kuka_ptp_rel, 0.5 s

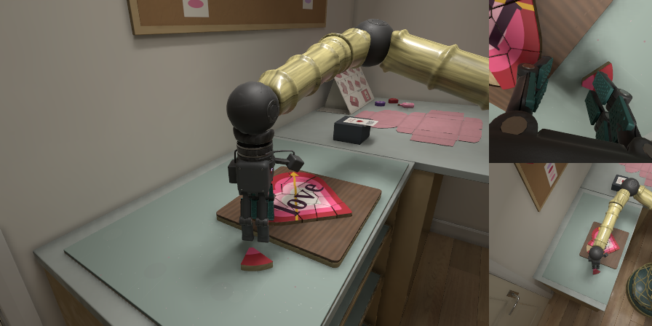R joints 109 18 77 104 106 82 -115, 648 107 69, 0 -4 -100, -30 95 -4, 59. Torso joints 521. Camera 409 547 417, 47 -78 -40, -86 -50 -4

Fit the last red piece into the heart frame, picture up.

PTP_REL {A1 -1.39, A2 -2.92, A3 0.80, A4 0.35, A5 -1.24, A6 -1.83, A7 -4.13}
